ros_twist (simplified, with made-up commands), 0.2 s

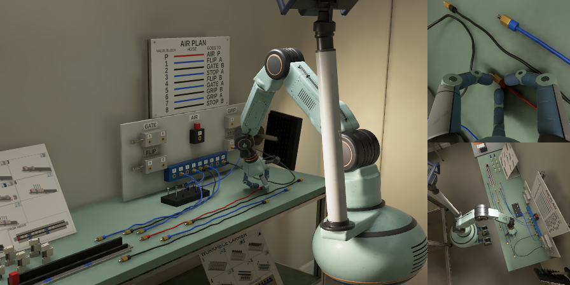R 458 -217 13, 1 -53 -85, -2 85 -53, 23, tips 0 -20 133, 17 10 132, -17 10 132. Base. Camera -790 1548 659, 63 -74 -21, -76 -65 1

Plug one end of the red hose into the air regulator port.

twist: {linear: {x: 0.002, y: -0.001, z: -0.005}, angular: {x: 0.00, y: 0.00, z: 0.04}}
gripper: {position: 0.023}
thumb: {thumb_x: 0.000, thumb_y: 0.000, thumb_z: 0.000}
index: {index_x: 0.000, index_y: 0.000, index_z: 0.000}
middle: {middle_x: 0.000, middle_y: 0.000, middle_z: 0.000}
cmd_vel: {linear: {x: 0.000, y: 0.000}, angular: {z: 0.00}}
